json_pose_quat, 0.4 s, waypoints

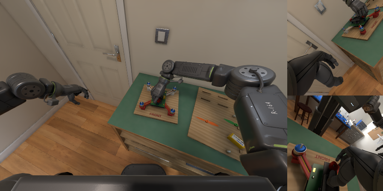R 484 -85 96, 0 0 -100, -77 64 1, 18, tips 14 18 91, 14 61 92, 5 37 62, -8 34 55, -18 33 50. L 429 318 172, 0 0 -100, -87 50 0, 32, tips 13 -17 104, 20 -62 105, 5 -62 105, -8 -34 55, -18 -32 50. Base. Head 0 50. Camera 131 3 563, 64 0 -77, 0 -100 0
{"right": {"position": [0.484, -0.085, 0.096], "rotation": [0.001, 0.426, -0.905, -0.003], "gripper": 0.018, "thumb": [0.014, 0.018, 0.091], "index": [0.014, 0.061, 0.092], "middle": [0.005, 0.037, 0.062], "ring": [-0.008, 0.034, 0.055], "little": [-0.018, 0.033, 0.050]}, "left": {"position": [0.429, 0.318, 0.172], "rotation": [0.001, -0.502, 0.865, 0.000], "gripper": 0.032, "thumb": [0.013, -0.017, 0.104], "index": [0.020, -0.062, 0.105], "middle": [0.005, -0.062, 0.105], "ring": [-0.008, -0.034, 0.055], "little": [-0.018, -0.032, 0.050]}, "base": [0.000, 0.000, 0.000], "head": [0.002, 0.871]}

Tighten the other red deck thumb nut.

{"right": {"position": [0.484, -0.087, 0.096], "rotation": [0.002, 0.429, -0.903, 0.001], "gripper": 0.016, "thumb": [0.014, 0.021, 0.091], "index": [0.014, 0.058, 0.092]}, "left": {"position": [0.429, 0.317, 0.172], "index": [0.020, -0.061, 0.105], "ring": [-0.009, -0.034, 0.055], "little": [-0.018, -0.032, 0.049]}, "base": [0.000, 0.000, 0.001]}
